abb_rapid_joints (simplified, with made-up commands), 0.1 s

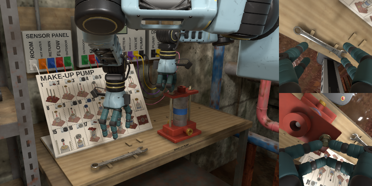R joints 73 18 -84 101 -105 93 148, 406 2 198, 0 0 -100, -39 92 0, 9, tips 19 -12 109, 19 13 109, -19 6 108, -19 -5 108. L joints 99 52 -126 107 -94 60 -19, 438 238 122, 1 -1 -100, 29 -96 1, 68, tips 18 43 131, 19 -42 131, -19 -42 131, -19 42 131. Torso joints 794. Base. Camera -110 757 464, 63 -73 -28, -76 -65 0
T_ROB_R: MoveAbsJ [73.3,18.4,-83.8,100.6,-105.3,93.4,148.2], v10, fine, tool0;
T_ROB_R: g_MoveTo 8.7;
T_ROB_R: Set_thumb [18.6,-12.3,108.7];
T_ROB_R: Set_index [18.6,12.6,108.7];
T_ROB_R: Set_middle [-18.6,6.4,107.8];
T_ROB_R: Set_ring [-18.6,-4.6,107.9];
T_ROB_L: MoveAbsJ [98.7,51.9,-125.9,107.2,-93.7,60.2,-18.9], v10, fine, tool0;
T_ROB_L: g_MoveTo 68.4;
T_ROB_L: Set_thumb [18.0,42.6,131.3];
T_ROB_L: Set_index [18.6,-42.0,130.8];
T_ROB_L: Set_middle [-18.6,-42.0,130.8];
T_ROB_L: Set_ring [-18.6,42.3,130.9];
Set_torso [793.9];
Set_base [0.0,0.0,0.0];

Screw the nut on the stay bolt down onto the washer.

T_ROB_R: MoveAbsJ [71.7,19.4,-82.4,101.2,-106.6,94.3,167.5], v80, fine, tool0;
T_ROB_R: g_MoveTo 0.0;
T_ROB_R: Set_thumb [18.6,-6.3,104.7];
T_ROB_R: Set_index [18.6,4.2,103.3];
T_ROB_R: Set_middle [-18.6,0.2,103.5];
T_ROB_R: Set_ring [-18.6,2.1,102.9];
T_ROB_L: MoveAbsJ [98.7,51.9,-125.9,107.1,-93.7,60.2,-19.0], v10, fine, tool0;
T_ROB_L: g_MoveTo 68.1;
T_ROB_L: Set_thumb [18.1,42.3,130.9];
T_ROB_L: Set_index [18.6,-42.4,130.8];
Set_base [-0.1,0.0,0.0];
